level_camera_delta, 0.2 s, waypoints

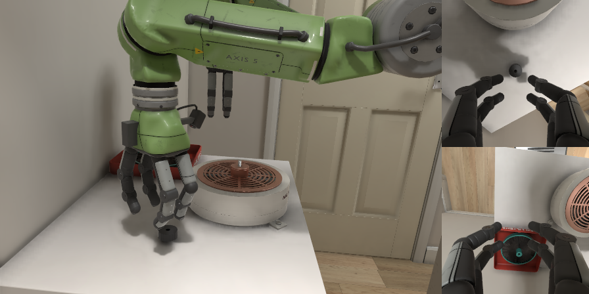R 2 155 820, 0 100 0, 3 0 -100, 44, tips 19 -30 147, 18 30 147, -18 30 147, -18 -30 146. L -83 237 460, 0 100 0, 73 0 -68, 40, tips 18 28 147, 18 -28 146, -18 -28 146, -18 29 147. Base. Camera 298, 1 29 96, 100 -5 0

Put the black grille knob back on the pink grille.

R499500500500500500501t500500500i500500500m500499499r500500500 L500540502500500500499t500500500i500500500m500499500r500500500 B500500500
